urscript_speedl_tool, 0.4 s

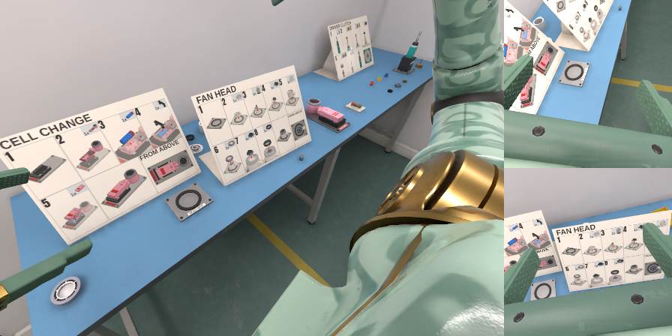R 89 52 489, -50 46 74, 80 -9 59, 110. L -235 219 152, 39 45 80, 73 38 -57, 110. Base. Head -48 44. Camera 584, 0 69 72, 100 0 0

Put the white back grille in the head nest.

speedl(in_tool([-0.024, -0.069, 0.084, 0.34, -0.20, -0.21]), a=5) # right
rq_move(0) # right
speedl(in_tool([0.000, 0.000, 0.000, 0.00, 0.00, 0.00]), a=5) # left
rq_move(0) # left
set_base([0.000, 0.000, 0.000])
set_head([0.00, 0.00])
